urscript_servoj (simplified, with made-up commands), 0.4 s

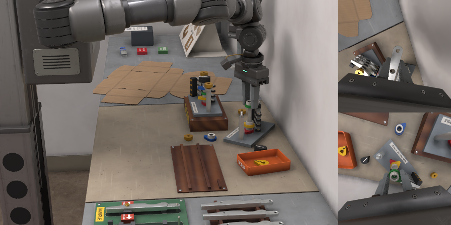R joints 95 -10 -115 55 -71 18 130, 593 8 114, 0 0 -100, -46 89 0, 30. L joints 110 19 -127 79 -64 25 24, 615 231 187, 0 0 -100, 81 -58 0, 23. Torso joints 752. Base. Camera 269 -1597 730, 4 93 -37, 100 -5 -2
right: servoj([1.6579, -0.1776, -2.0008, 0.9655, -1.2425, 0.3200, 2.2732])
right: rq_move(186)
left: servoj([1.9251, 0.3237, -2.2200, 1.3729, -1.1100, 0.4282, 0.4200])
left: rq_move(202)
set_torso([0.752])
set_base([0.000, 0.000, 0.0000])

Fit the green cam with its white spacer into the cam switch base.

right: servoj([1.6097, -0.1927, -2.0506, 0.9323, -1.1883, 0.3163, 2.2726])
right: rq_move(199)
left: servoj([1.9287, 0.3238, -2.2225, 1.3746, -1.1081, 0.4317, 0.4212])
left: rq_move(225)
set_base([0.000, 0.000, -0.0002])
